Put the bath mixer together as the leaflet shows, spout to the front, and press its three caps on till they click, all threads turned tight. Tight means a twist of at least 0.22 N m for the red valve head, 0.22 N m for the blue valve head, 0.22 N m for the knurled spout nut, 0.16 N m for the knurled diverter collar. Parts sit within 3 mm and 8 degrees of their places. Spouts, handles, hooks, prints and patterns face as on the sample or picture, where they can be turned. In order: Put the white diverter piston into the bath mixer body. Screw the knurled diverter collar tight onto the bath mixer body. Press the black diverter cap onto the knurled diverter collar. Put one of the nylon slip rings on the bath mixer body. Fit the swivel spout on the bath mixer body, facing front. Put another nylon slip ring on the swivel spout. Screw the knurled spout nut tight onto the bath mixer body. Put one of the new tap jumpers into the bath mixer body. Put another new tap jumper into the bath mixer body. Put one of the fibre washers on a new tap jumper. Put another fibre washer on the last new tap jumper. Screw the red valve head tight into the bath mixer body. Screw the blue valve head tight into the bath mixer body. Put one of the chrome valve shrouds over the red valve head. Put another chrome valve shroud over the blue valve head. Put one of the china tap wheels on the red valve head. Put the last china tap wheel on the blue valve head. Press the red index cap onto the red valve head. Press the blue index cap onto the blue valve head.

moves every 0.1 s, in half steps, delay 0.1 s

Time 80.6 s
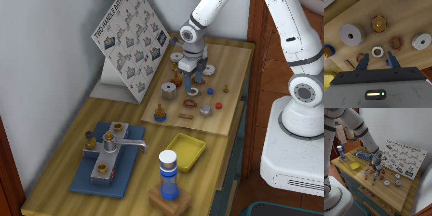C540 R518796625500600500560500580054e563661596

R500526500
R500514500
R500506500
hold
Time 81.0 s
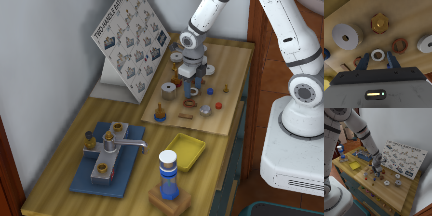C540 R518801625500600500560500580054e559664598

hold
R500500500500500500474
hold
hold
hold
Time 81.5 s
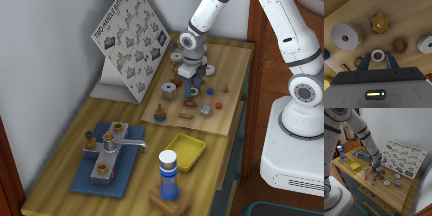C540 R518802625500600500560500580044e559664598

hold
hold
R500494500
R498472499
R495446493
